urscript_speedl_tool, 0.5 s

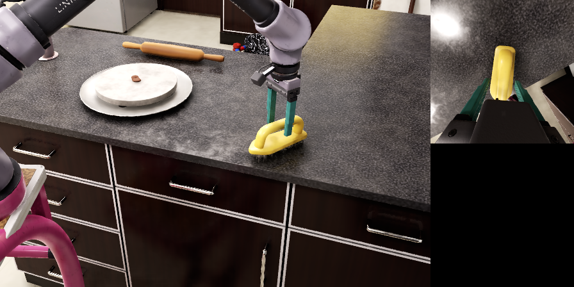R 156 661 1051, -1 100 0, 54 0 -84, 57. Camera 740, 0 56 83, 100 0 0

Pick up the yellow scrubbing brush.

speedl(in_tool([0.002, 0.002, 0.018, 0.00, 0.00, 0.00]), a=5)
rq_move(83)
